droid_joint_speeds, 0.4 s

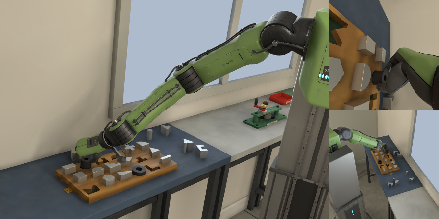R joints -19 52 63 -51 54, 207 -711 52, -47 -38 -80, 62 -78 1, 19, tips 16 23 124, 15 70 125, 6 45 63, -10 43 56. Torso joints 897. Camera 1273 40 786, -85 -38 -37, -45 89 12

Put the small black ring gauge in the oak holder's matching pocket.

[0.02, -0.01, -0.04, 0.04, -0.01, 0.96, 0.000, 0.000, 0.000, 0.000, 0.000, 0.000, 0.000, 0.000, 0.000, 0.000, 0.000, 0.000, 0.000]
